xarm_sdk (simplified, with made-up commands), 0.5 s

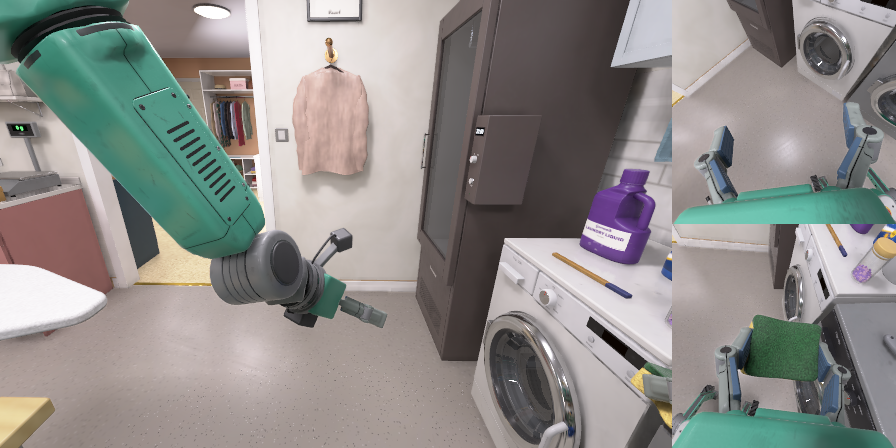R 487 -197 151, 75 13 -64, 17 -98 0, 71. L 484 214 131, 75 -13 -65, -17 -98 0, 116. Base. Head 28 20. Camera 123 42 420, 83 44 -34, 47 -88 0
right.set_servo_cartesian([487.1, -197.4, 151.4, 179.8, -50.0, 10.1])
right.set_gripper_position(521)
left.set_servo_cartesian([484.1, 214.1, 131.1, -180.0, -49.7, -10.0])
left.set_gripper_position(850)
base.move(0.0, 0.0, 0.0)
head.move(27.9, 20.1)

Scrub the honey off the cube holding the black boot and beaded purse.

right.set_servo_cartesian([488.0, -197.7, 150.8, 179.7, -49.9, 10.2])
right.set_gripper_position(513)
left.set_servo_cartesian([484.9, 213.9, 130.6, -180.0, -49.7, -10.0])
base.move(77.5, 15.2, 5.5)
